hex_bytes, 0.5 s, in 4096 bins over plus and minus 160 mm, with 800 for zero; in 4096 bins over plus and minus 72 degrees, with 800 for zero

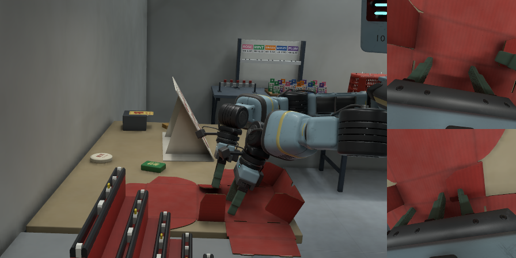R 84 449 1151, -22 95 -24, 2 25 97, 28. L 123 467 1047, -35 94 1, 2 0 100, 80. Base. Camera 484, 1 24 97, 100 -4 0

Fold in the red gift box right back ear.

99D9876276DF8007C2C80800800800800800800455800800800
